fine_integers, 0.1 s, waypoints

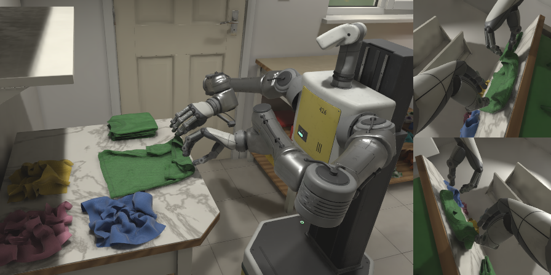R 562 -145 866, 79 5 -61, 46 61 64, 21, tips 15 32 134, 24 69 135, 7 70 135, -11 70 131. L 563 21 867, 69 -7 -72, -52 64 -56, 21, tips 16 -32 134, 25 -69 135, 6 -69 135, -11 -70 131. Base. Camera 843 914 1457, -30 -82 -49, -95 31 5
56244,-14536,86645,9827,20632,5457,2138,1548,3196,13430,2443,6935,13529,671,6972,13523,-1098,7016,13141,56307,2103,86679,-9921,22135,-4883,2055,1554,-3226,13420,2459,-6892,13540,641,-6909,13499,-1138,-6979,13135,0,0,0

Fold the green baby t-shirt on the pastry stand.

55382,-15233,89557,10275,21506,5036,2625,1490,2847,13431,2443,7287,13532,672,7310,13528,-1097,7139,13141,55446,3018,89572,-10374,22786,-4508,2578,1456,-2851,13444,2459,-7251,13541,640,-7271,13506,-1138,-7333,13135,-30,-4,-1
